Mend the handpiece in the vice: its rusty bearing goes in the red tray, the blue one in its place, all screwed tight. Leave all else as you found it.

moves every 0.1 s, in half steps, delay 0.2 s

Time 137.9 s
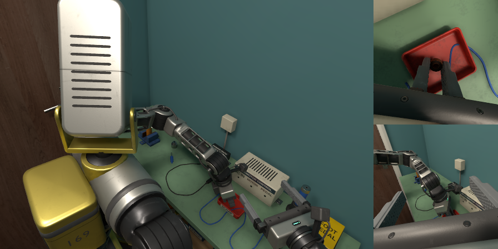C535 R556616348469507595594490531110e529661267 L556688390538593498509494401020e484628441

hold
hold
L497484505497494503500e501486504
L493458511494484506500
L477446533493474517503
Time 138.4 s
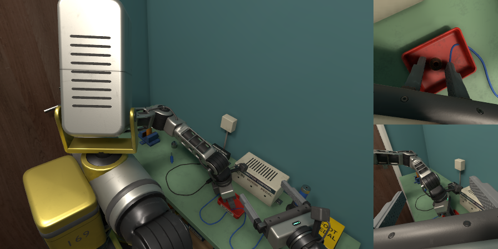C535 R556616348469507595594490531110e529661267 L556688390537593498510494401034e484628441

L453458568491466530500
L438470592492460539503
L432480600494458540500
L432486600496458533500
L431490603497458522500
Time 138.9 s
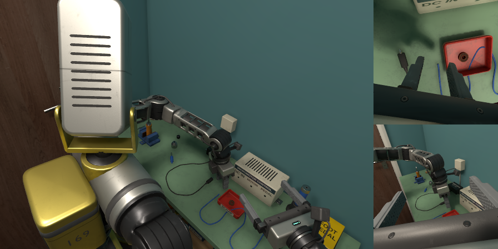C535 R556616348469507595594490531110e529661267 L545677406515599500540494409040e479621448

L429490604497460511500
L431492603499460504500
L433494602501458502500
L431496603501458502500
L430496601501460502500
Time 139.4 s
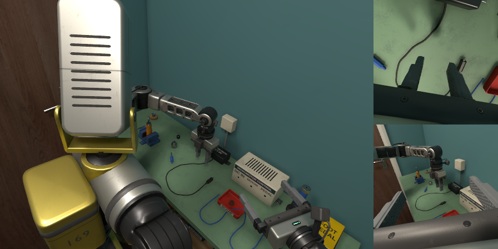C535 R556616348469507595594490531110e529661267 L526674435501600499573499432040e462618461

L430498601501460502500
L430498601500460500500
L433498602500458500500e425486510
L433500602500458500500
L433500602503460501500
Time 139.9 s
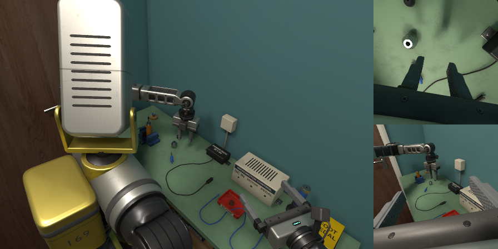C535 R556616348469507595594490531110e529661267 L508673464500600499594499465040e438617469

L430500601501460502500
L431500603500460500500
L431504603500460500500
L430504601500458500500
L432504600506458498500
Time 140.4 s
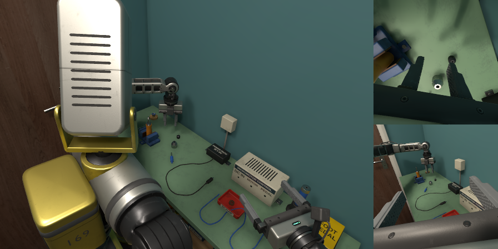C535 R556616348469507595594490531110e529661267 L489673493500600499600500504040e422615470

L435506597515460495500
L439506590527460491500
L448508578534460487500
L459510562539460483500
L470512548539460479500
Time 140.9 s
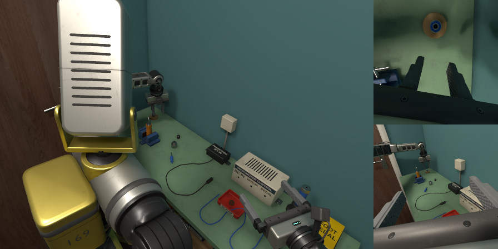C535 R556616348469507595594490531110e529661267 L472674520504599513590490542040e414614469

L480510530530470482500
hold
hold
L500500500500500500500
hold
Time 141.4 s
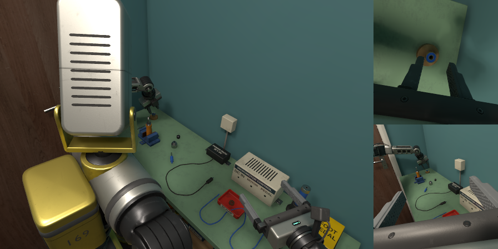C535 R556616348469507595594490531110e529661267 L466677529511592538574467558040e403614466

L499504503492500503500
L499508503481500506500
L499510503471500508500
L499512503467500509500
L499516503467500509500
L499522503469500508500
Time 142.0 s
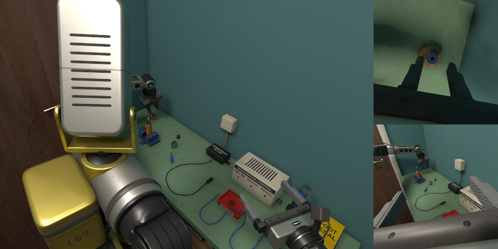C535 R556616348469507595594490531110e529661267 L466678529507596526575478562040e408615467

L501524502475500506500
L500522500485500505500
L498516501492500503500
L498508501
hold
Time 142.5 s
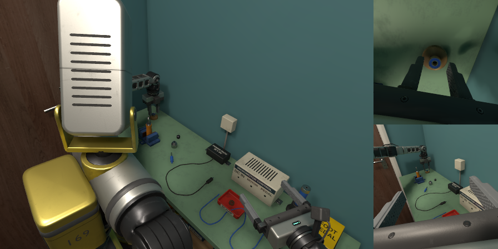C535 R556616348469507595594490531110e529661267 L466684530500600501576499564040e426619469

hold
hold
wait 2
L498500501
hold
hold
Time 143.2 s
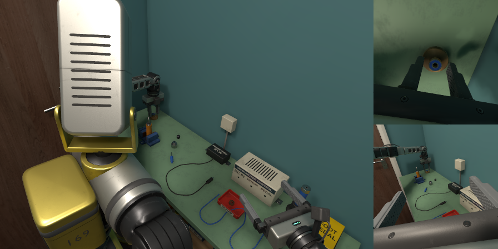C535 R556616348469507595594490531110e529661267 L466685530500600500576500565040e427619469

hold
L500502500500500500460
hold
L500500500
hold
L500482500506494498500
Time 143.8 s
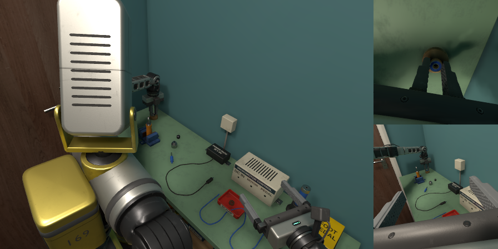C535 R556616348469507595594490531110e529661267 L465685530500600500576500565021e427619469

L499450498513484496500e442470498
L499422490523478492500
L501408477528476489500
L502404468529476486500
L502410449527476485500
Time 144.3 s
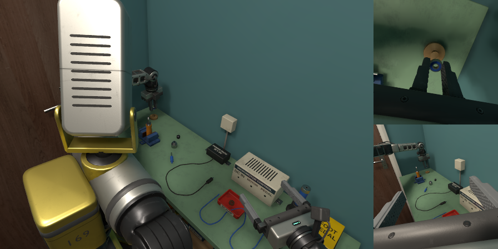C535 R556616348469507595594490531110e529661267 L465673528504599514567488573021e416614469

L504414429526476483500
L503426408514474485500
L504442391498474488500
L506466384479474494500
L504486385466472499500
